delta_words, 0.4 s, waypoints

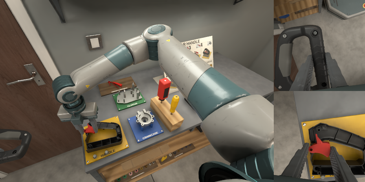R -215 528 285, 0 100 1, 99 0 12, 50. L -453 434 138, 0 100 0, 26 0 -97, 29. Base. Head -24 44. Camera 596, 0 70 72, 100 0 0

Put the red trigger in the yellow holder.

R right 1 down 6 tipaway 0 close 10 L up 1 tipaway 0 close 29 B500500500
